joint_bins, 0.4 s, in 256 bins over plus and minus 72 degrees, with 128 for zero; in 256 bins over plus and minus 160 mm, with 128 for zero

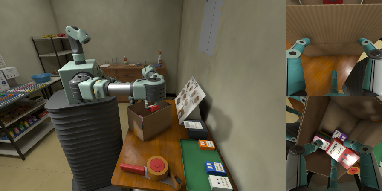R joints 93 34 -91 117 -123 109 -63, 428 -125 200, 0 0 -100, 35 -94 0, 63, tips 0 -43 147, 33 18 148, -33 18 148. L joints 33 43 -62 129 -142 50 -74, 382 3 101, 26 -81 -53, -74 -52 43, 135, tips 0 75 147, 66 -38 146, -65 -38 147. Torso joints 349. Base. Camera 182 -881 662, 23 87 -44, 96 -27 -3

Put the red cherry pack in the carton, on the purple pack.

112 127 122 124 115 117 132 85 128 128 128 128 128 128 128 128 128 128 128 128 129 128 129 128 243 128 128 128 128 128 128 128 128 128 126 128 128 128
